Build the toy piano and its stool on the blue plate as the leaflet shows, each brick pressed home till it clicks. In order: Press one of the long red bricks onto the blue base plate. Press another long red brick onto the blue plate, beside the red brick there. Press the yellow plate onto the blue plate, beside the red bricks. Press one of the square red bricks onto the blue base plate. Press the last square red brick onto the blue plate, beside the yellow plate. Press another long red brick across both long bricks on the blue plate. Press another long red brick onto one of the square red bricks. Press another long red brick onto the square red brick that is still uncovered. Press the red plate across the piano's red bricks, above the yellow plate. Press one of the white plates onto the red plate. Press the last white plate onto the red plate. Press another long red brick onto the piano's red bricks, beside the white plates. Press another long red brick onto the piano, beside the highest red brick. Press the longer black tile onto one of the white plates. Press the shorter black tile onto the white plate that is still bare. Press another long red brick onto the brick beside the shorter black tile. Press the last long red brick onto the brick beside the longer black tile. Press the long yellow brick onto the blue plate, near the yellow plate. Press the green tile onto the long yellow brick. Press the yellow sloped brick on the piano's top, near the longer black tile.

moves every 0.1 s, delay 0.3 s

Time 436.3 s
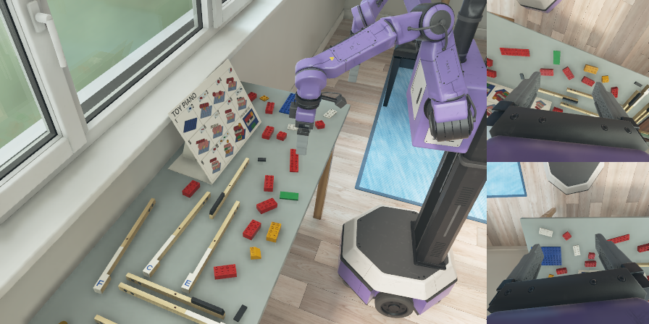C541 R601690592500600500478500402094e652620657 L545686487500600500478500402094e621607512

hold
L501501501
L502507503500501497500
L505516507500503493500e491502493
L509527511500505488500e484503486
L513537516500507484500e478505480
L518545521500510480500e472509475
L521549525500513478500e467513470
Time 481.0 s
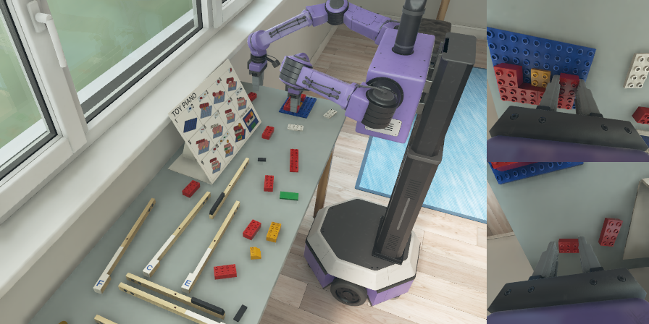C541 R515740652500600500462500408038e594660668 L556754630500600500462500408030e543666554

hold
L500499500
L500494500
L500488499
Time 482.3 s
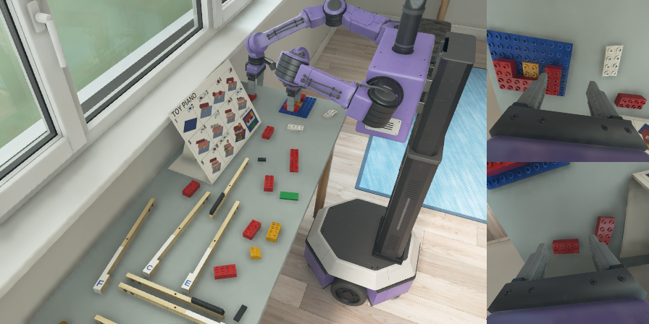C541 R512741647500600500454500411073e590660663 L552744620500600501457500410071e538657543

L477500420499511500500e495501418
L476500420499511500500e503502417
L476500419499511500500e511506417
L476500419499511500500e520507416
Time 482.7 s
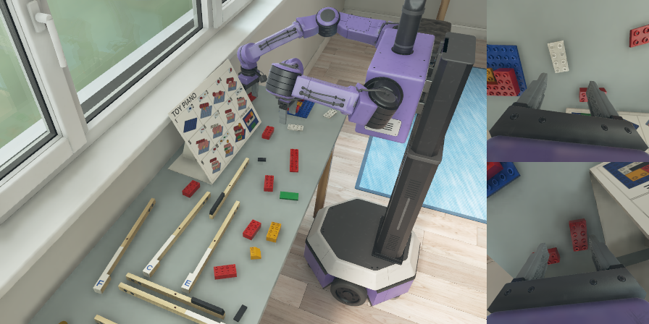C541 R505746635501600500438500421073e583666652 L543743591500600501445501417071e530655511

R500500500 L476500419499511500500e528513418
L476500419499511500500e536518421
L476500419499511500500e544521424
L476500419499511500500e550524432
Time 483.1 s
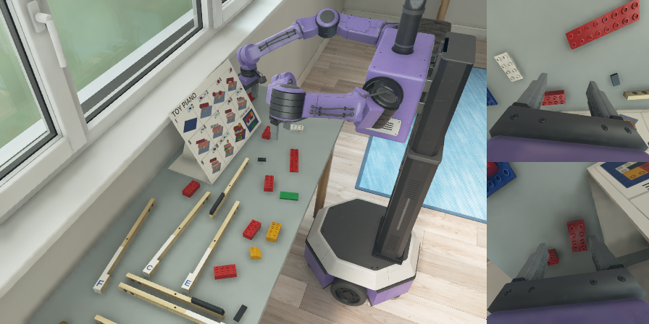C541 R505747635500600500438500421073e583666652 L534742564500600501434501425071e535657482

L476500419498511500500e555528438
L476500419498512500500
L476500419498511500500
L475500419499511500500
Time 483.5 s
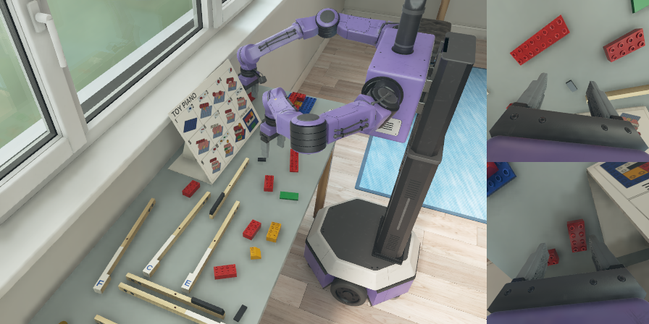C541 R505747635500600500438500421073e583666652 L526742541500600501426501432071e546662462

L476501419499511500500
L476501418499511500500
L476500418499511500500
L475500418499511500500
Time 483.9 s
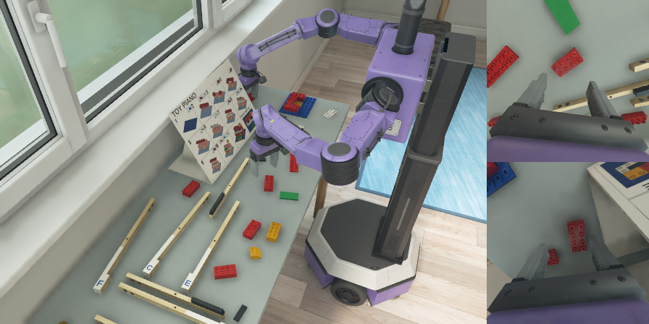C541 R505747635500600500438500421073e583666652 L517742511500600501417500444071e569675444

L475500418499511500500
L476500418498511500500
L476500418498511500500
L476500418499511500500
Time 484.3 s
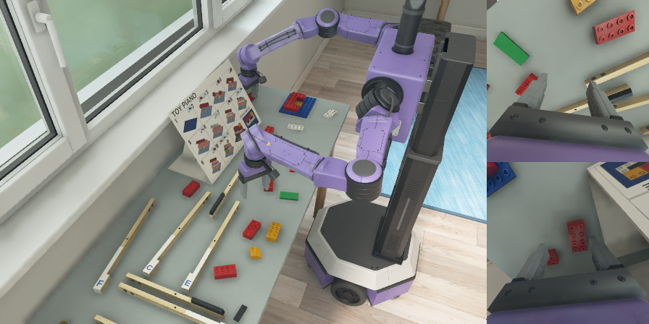C541 R505747635500600500438500421073e583666652 L508742485500600501411500455071e580681440

L475499419499511500500
L475499419499511500500
L476500420499511500500
L478504426499511500500
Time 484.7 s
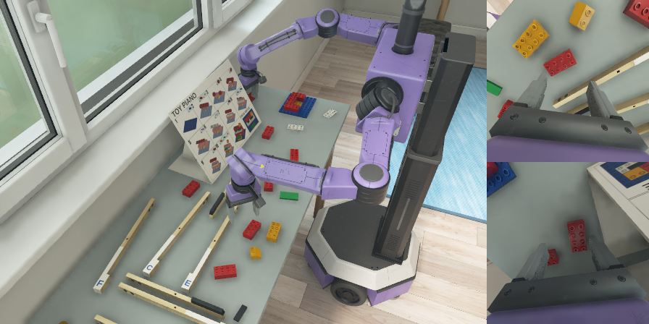C541 R505747635500600500438500421073e583666652 L500742461500600501406500465071e581682440

L481508436499509501500
L486512454498507501500
L492513471498505501500
L496510486
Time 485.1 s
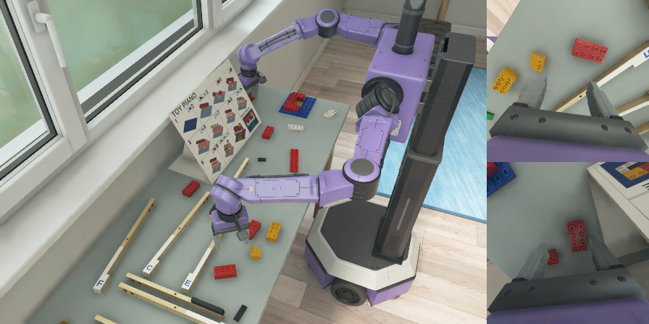C541 R505747635500600500438500421073e583666652 L491742433501600502402501479071e572677443

L498505493499501501500
L499502498
hold
hold
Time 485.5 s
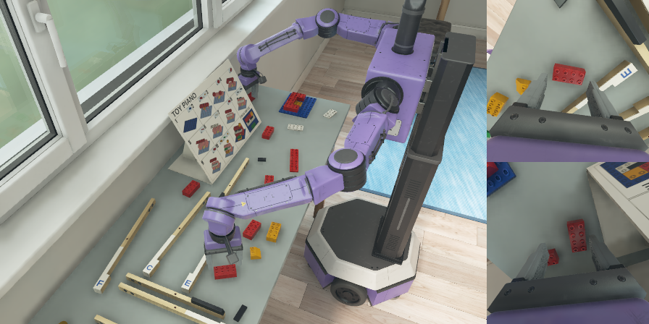C541 R505747635500600500438500421073e583666652 L488746423501600500401501484071e567674445

hold
R500506500
R500511500
R500514500
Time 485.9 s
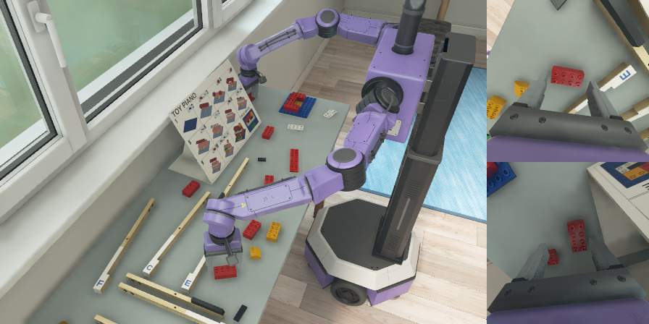C541 R505747635500600500438500421073e583666652 L488747423500600500401500484071e567674445

R500512501
R500509501
R501507500
hold
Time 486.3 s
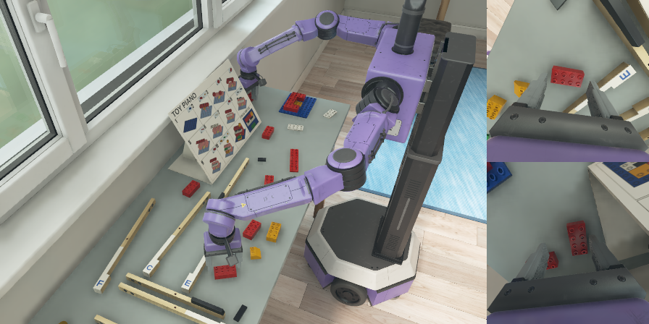C541 R505750635500600500438500421073e583668651 L488747423500600500401500484071e567674445

hold
hold
R500500500500501500460
R500500500500501500460
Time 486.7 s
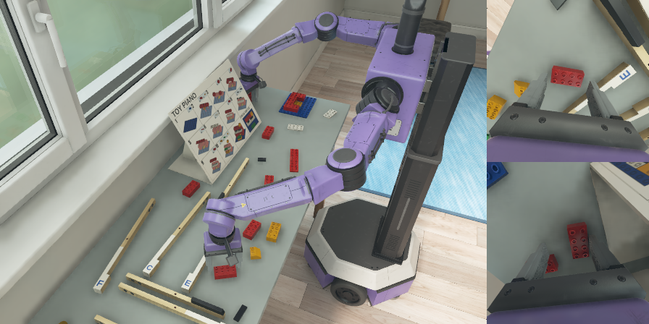C541 R505752635500600500438500421073e583669651 L488747423500600500401500484071e567674445

R500500500500500500460
R500500500500500500467
hold
hold
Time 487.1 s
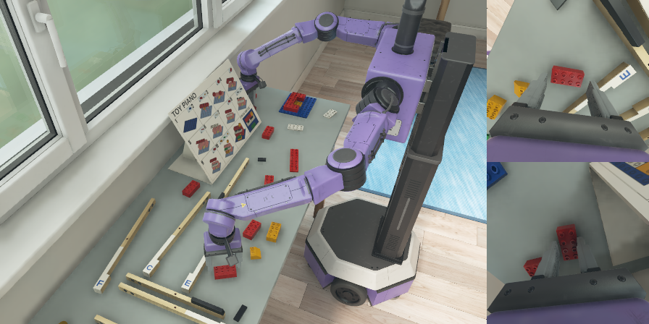C541 R505752635500600500438500422031e583669650 L488747423500600500401500484071e567674445

R500498500
R500492501
R501485501
R502478501
R505473501500498500500
R509473502500491500500
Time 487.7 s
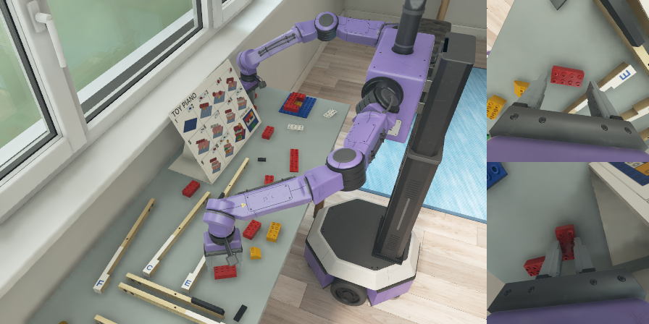C541 R505751635500600500438500422025e583668651 L488747423500600500401500484071e567674445

R516475503500482500500e513482522
R525481505500472500500
R533487507499463500500
R543492509500453500500e529489541
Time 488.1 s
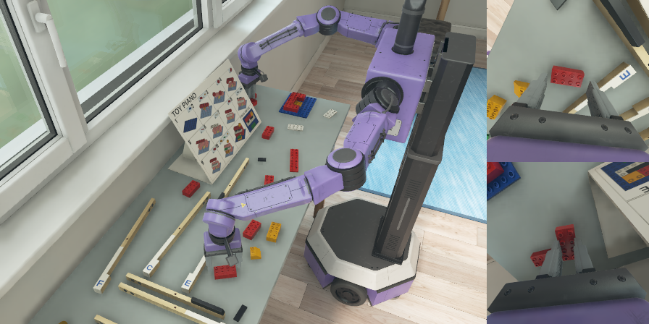C541 R507743635500600500442500418025e585661655 L488747423500600500401500484071e567674445

R551496510500445499500e536494545
R557499512500440499500e539499545
R559500512500438499500e542503543
R559500512500438499500e545504540
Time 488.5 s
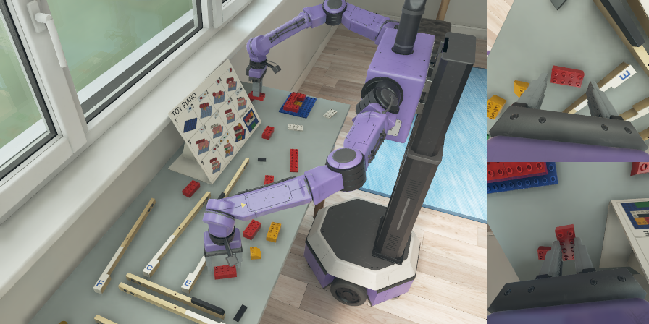C541 R516738637499600500475500403025e592657664 L488747423500600500401500484071e567674445

R557500511500439499500e545509536
R551504510500445499500
R542507508500454499500
R529511506500466499500
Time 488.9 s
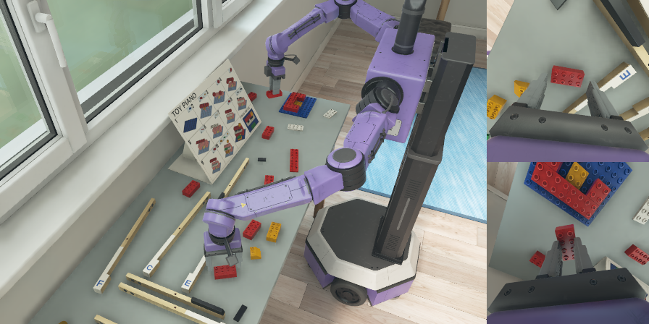C541 R538738641499600500552500414025e610658682 L488747423500600500401500484071e567674445

R518512504500476499500
R510511502500485500500
R505509501500491500500
R502506501500495500500
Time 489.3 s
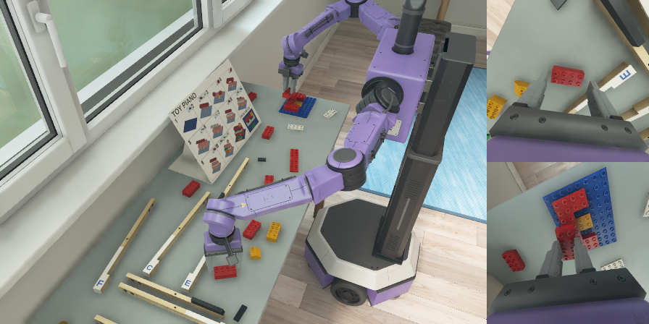C541 R551740644500600500587500451025e619661688 L488747423500600500401500484071e567674445

hold
R500502500
hold
hold
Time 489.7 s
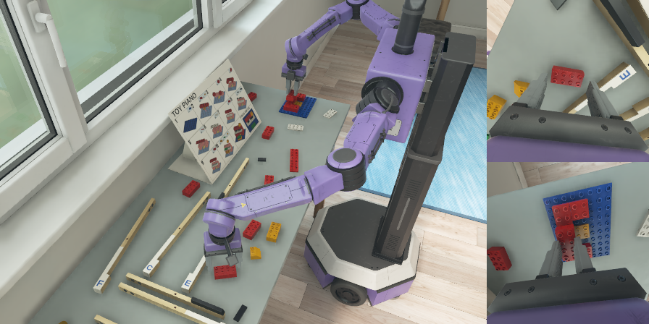C541 R553743644500600500592500461025e620662688 L488747423500600500401500484071e567674445

hold
R501501501
R501503501
hold
R500503500
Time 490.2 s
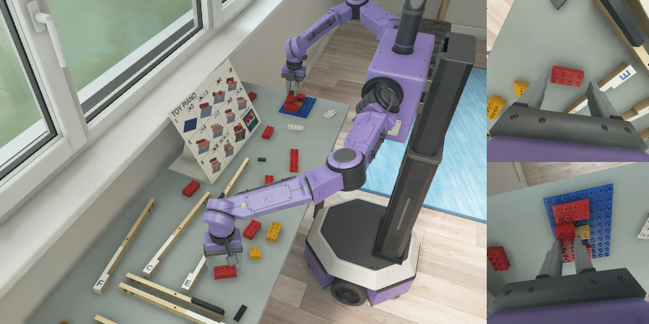C541 R553743644500600500592500462025e620663688 L488747423500600500401500484071e567674445

R500503500
R500504500
R500506500
R500507501
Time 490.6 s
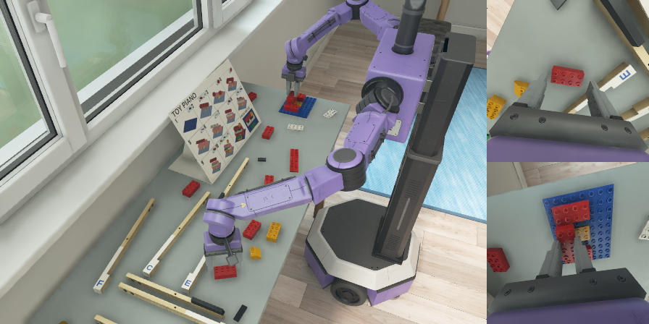C541 R553744644500600500592500461025e620663688 L488747423500600500401500484071e567674445

R500510501
R500513501
R500516501e498510500
R500518501
